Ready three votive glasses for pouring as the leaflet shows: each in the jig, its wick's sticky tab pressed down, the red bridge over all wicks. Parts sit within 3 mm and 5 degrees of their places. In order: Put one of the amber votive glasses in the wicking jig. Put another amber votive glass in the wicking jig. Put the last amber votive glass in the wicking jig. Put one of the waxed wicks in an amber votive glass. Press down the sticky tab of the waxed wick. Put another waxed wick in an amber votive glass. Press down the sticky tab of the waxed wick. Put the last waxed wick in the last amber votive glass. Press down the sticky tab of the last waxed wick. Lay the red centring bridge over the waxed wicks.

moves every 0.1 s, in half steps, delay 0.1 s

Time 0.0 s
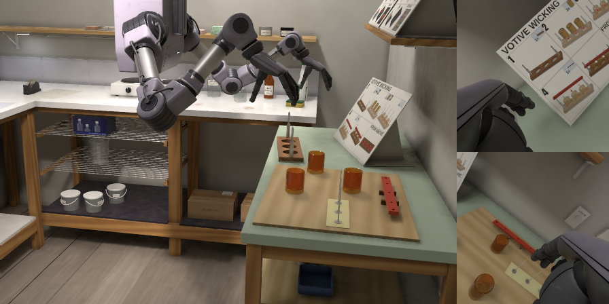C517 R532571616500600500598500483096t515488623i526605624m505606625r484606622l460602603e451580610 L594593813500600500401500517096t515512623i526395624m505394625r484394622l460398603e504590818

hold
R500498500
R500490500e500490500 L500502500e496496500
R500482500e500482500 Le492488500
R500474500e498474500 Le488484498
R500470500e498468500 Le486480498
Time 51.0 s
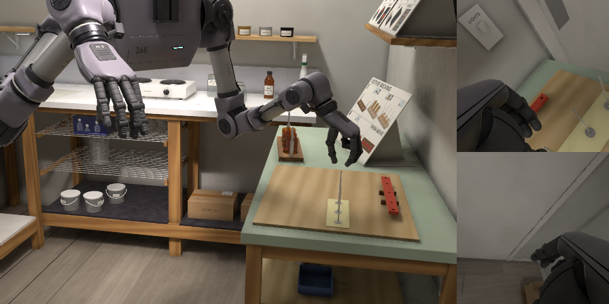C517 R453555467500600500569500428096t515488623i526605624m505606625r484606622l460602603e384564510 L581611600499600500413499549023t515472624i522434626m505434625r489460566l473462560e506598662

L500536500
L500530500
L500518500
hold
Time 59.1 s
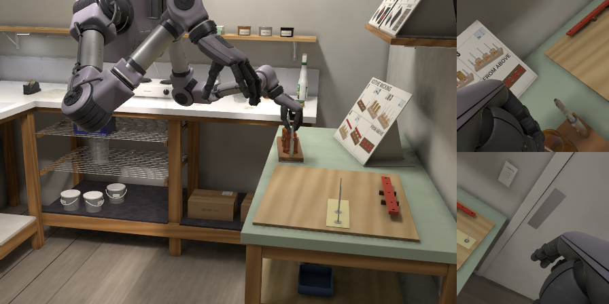C517 R502555535500600500594500466096t515488623i526605624m505606625r484606622l460602603e420564543 L560618722505600501403505524000t515459624i521451625m505450625r489459564l473462558e460591756

hold
hold
hold
L502500500
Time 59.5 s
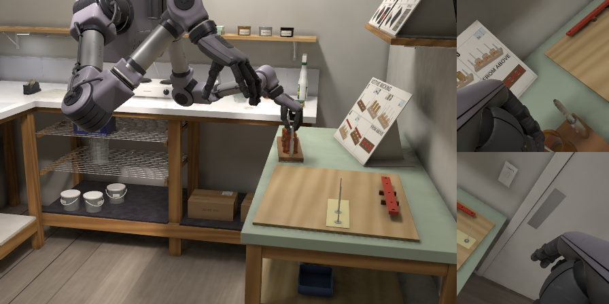C517 R502555535500600500594500466096t515488623i526605624m505606625r484606622l460602603e420564543 L560618722505600501403505524000t515459624i521451625m505450625r489459564l473462558e460591755

L502502500
hold
L500504500
L500504500
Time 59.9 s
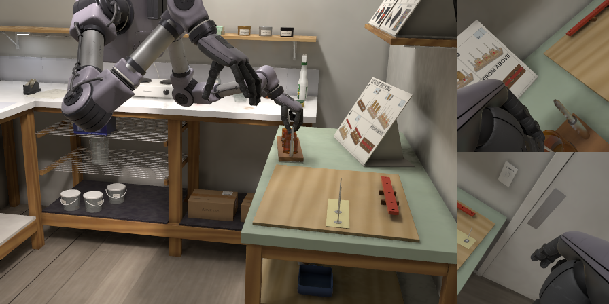C517 R502555535500600500594500466096t515488623i526605624m505606625r484606622l460602603e420564543 L561619722505600501403505524000t515459624i521451625m505450625r489459564l473462558e460591755

L500504500
L500506500
hold
L500504500
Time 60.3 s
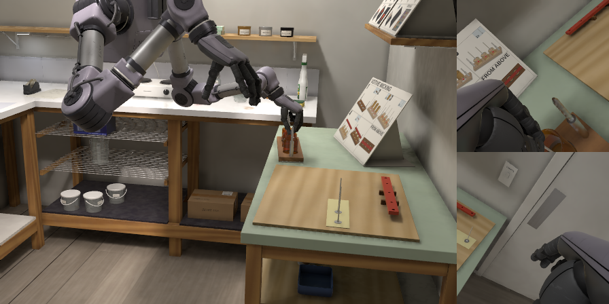C517 R502555535500600500594500466096t515488623i526605624m505606625r484606622l460602603e420564543 L561620722505600501403505524000t515459624i521451625m505450625r489459564l473462558e460591754

hold
L500502500
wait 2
L498500500i500501500
Lt500503500i500496501m500495500l500500501
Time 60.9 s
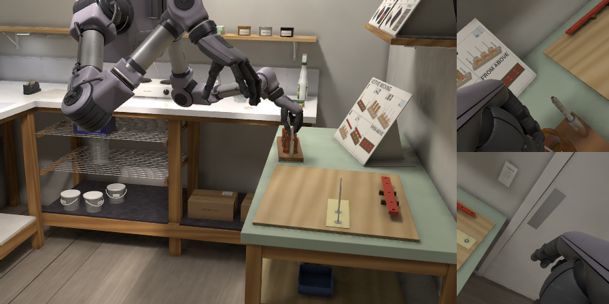C517 R502555535500600500594500466096t515488623i526605624m505606625r484606622l460602603e420564543 L561620722505600501403505524000t515460624i521451625m505450625r489459564l473462558e460591754

L496500502t500511501i501486502m500488501r500501501
Lt500516500i502480500m500481500r500501502l500500502
L498500500t500514500i502482500m500484500
L498500500i501489499r500500501
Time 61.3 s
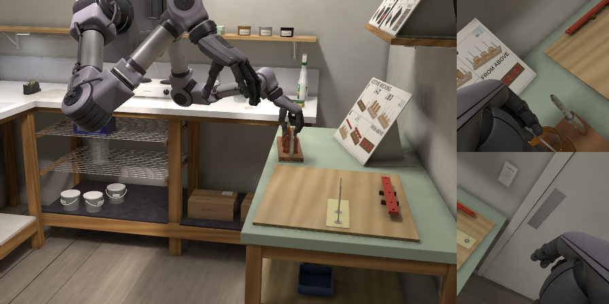C517 R502555535500600500594500466096t515488623i526605624m505606625r484606622l460602603e420564543 L560620722505600501403505524020t515471625i522437626m505436625r489460566l473463559e459591755

hold
L498500502
L498500500
hold
